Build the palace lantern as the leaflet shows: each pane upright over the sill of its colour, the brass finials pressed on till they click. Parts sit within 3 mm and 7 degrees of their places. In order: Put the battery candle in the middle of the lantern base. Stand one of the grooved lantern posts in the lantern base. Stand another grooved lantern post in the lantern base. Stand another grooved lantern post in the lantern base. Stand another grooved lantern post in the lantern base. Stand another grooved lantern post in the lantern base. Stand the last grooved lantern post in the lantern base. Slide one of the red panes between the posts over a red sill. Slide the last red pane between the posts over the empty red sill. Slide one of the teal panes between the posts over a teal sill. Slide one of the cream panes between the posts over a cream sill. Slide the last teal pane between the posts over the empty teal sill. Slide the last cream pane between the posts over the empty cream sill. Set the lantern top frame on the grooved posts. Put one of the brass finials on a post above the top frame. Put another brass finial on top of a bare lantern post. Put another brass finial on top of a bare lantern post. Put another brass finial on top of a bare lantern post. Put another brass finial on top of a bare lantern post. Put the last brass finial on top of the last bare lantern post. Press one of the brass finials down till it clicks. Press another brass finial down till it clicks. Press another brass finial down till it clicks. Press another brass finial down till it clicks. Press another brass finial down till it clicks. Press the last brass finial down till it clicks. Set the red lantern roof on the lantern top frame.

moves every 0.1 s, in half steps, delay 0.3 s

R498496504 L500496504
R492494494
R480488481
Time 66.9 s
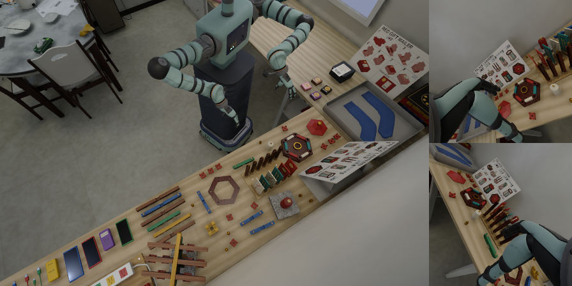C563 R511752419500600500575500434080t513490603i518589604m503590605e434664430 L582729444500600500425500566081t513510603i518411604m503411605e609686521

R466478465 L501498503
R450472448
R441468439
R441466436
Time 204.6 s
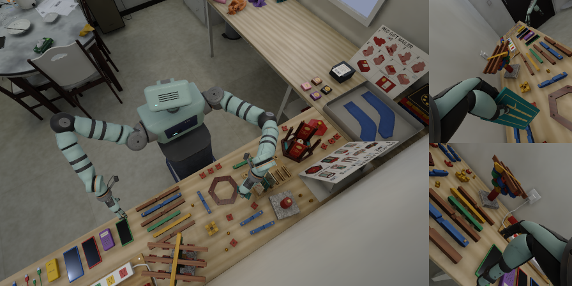C563 R371773305500600500550500414080t513490603i518589604m503590605e335683376 L524737318502600501558498581000t513466604i518456604m503457605e555723400

L565484553499464497500
L566484552499464497500
L566484552502464496500
L565486553502464496500
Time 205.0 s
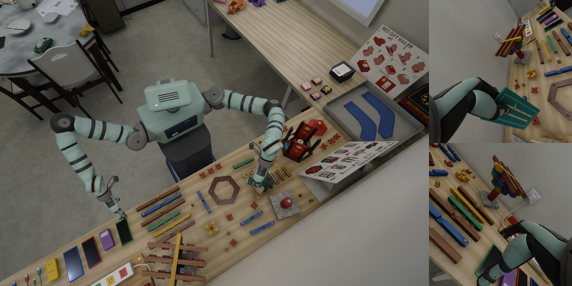C563 R371773305500600500550500414080t513490603i518589604m503590605e335683376 L539734329503600501532498595000t513466604i518456604m503457605e562719415

L563486552499464497500t505460472m502520486
L564486551499462497500
L566488552499462497500
L565488553499464497500
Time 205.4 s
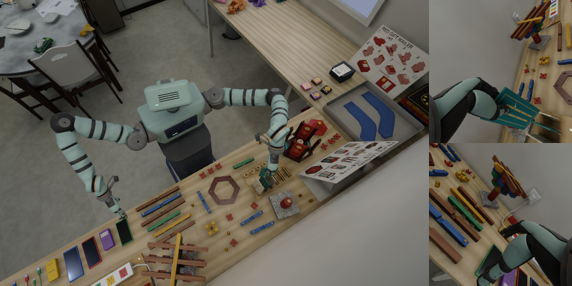C563 R371773305500600500550500414080t513490603i518589604m503590605e335683376 L555731342505600502501498600000t513466604i518456604m503457605e566715433

L563488552499464497500
L563490552500464496500
L565492553500462496500
L566492552499462497500
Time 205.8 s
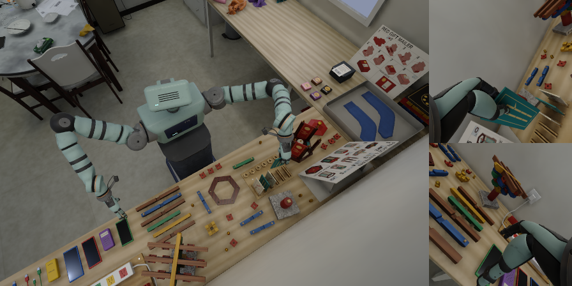C563 R371773305500600500550500414080t513490603i518589604m503590605e335683376 L568730352505600502476499597000t513466604i518456604m503457605e566713442

L564492551497464496500
L563492552498464495500
L563492552500462496500
L563494552497462496500
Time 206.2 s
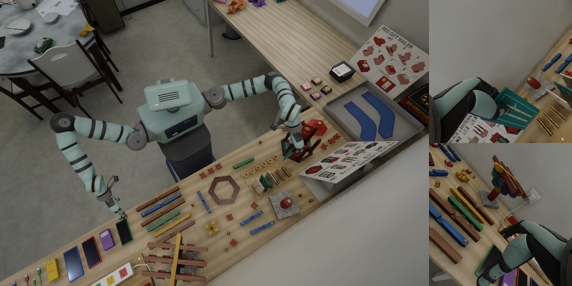C563 R371773305500600500550500414080t513490603i518589604m503590605e335683376 L583728363507600503449500586000t513466604i518456604m503457605e565711451

L564496551497464496500
L566496552498464495500
L563496552498464495500
L563498552497464496500
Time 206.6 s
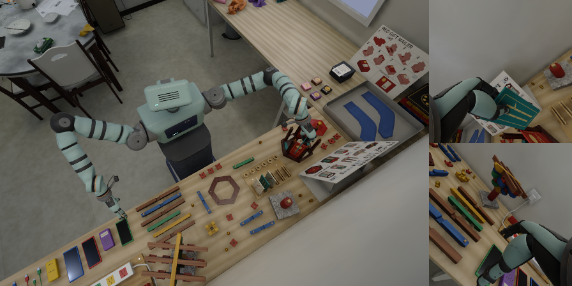C563 R371773305500600500550500414080t513490603i518589604m503590605e335683376 L598727375508600504427503568000t513466604i518456604m503457605e563710457

L563502552497462496500
L563504552498462495500
L564504551498464495500
L560506549498464495500
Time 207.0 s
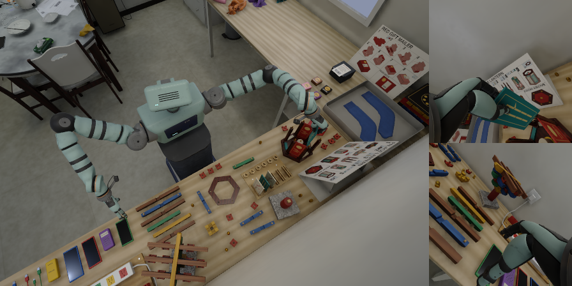C563 R371773305500600500550500414080t513490603i518589604m503590605e335683376 L613727386509599504411506545000t513466604i518456604m503457605e562710460

L555510546498464495500
L543514535497470496500
L528514521497478496500
L511508510
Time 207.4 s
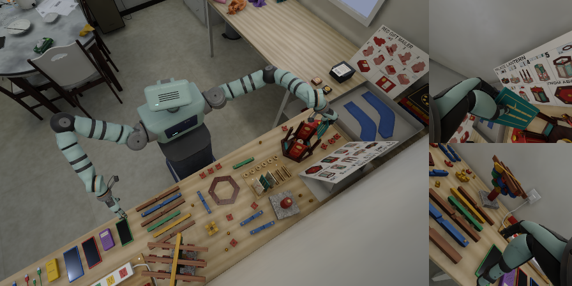C563 R371773305500600500550500414080t513490603i518589604m503590605e335683376 L627729397511599505402510517000t513466604i518456604m503457605e563711460

hold
hold
hold
hold
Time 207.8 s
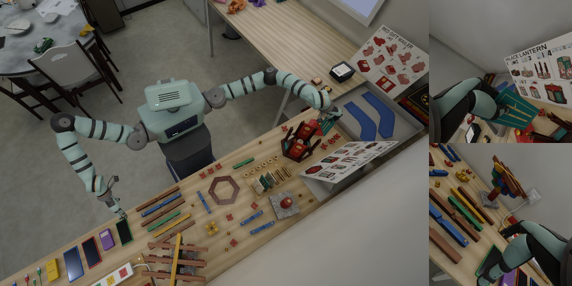C563 R371773305500600500550500414080t513490603i518589604m503590605e335683376 L635733403512599505401512500000t513466604i518456604m503457605e564712459

hold
L496496498
hold
hold
hold
